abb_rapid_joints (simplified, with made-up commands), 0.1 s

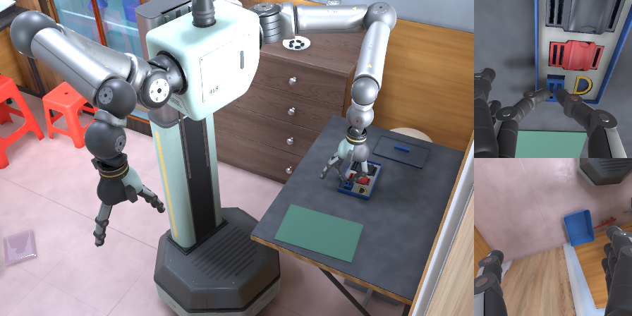R joints 9 136 -11 109 -73 43 17, 360 -526 1136, 0 0 -100, 0 100 0, 126, tips 0 -75 145, 23 74 147, 0 74 147, -23 74 147. L joints 98 42 -112 112 -66 -1 -2, 483 175 846, 3 -10 -99, 95 33 0, 6, tips 0 13 145, 23 -78 145, 0 -11 147, -23 -78 145. Torso joints 702. Base. Camera 1080 -859 1972, -55 51 -66, 71 71 -4
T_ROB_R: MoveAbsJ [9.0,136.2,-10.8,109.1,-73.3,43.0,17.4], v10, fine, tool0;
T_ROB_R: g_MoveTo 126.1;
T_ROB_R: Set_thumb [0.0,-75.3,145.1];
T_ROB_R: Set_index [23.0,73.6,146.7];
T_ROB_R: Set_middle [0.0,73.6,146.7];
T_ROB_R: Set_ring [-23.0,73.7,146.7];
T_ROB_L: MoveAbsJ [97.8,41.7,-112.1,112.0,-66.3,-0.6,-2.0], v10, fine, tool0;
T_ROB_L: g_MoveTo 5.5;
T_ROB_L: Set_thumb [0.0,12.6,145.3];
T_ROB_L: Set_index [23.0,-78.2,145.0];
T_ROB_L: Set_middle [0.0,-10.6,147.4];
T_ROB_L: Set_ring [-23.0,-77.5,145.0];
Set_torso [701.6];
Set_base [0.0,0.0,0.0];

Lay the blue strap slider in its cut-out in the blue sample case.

T_ROB_R: MoveAbsJ [8.9,136.1,-10.8,109.1,-73.3,43.0,17.4], v10, fine, tool0;
T_ROB_L: MoveAbsJ [96.5,41.0,-112.5,111.0,-65.5,-1.5,-2.5], v80, fine, tool0;
T_ROB_L: g_MoveTo 0.0;
T_ROB_L: Set_thumb [0.0,-1.1,139.1];
T_ROB_L: Set_index [23.0,-78.6,144.6];
T_ROB_L: Set_middle [0.0,9.4,137.5];
T_ROB_L: Set_ring [-23.0,-78.1,144.8];
Set_base [-0.1,0.1,0.0];
